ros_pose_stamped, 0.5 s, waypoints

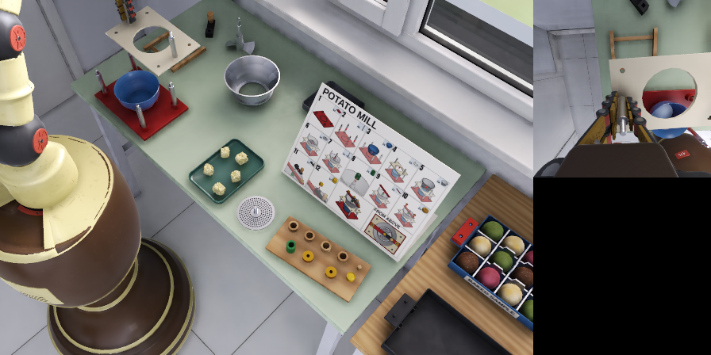R 651 93 197, 1 2 -100, -43 -90 -2, 14. Base. Camera -400 -725 1254, 50 17 -85, 33 -94 0
pose: {position: {x: 0.6514, y: 0.0935, z: 0.1966}, orientation: {x: -0.975, y: 0.220, z: -0.003, w: 0.009}}
gripper: {position: 0.0144}
base: {forward: 0.0000, left: 0.0000, turn_left: 0.000}

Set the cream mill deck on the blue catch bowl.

pose: {position: {x: 0.5549, y: 0.0861, z: 0.1808}, orientation: {x: -0.976, y: 0.220, z: 0.003, w: 0.002}}
gripper: {position: 0.0081}
base: {forward: 0.0002, left: 0.0002, turn_left: 0.000}
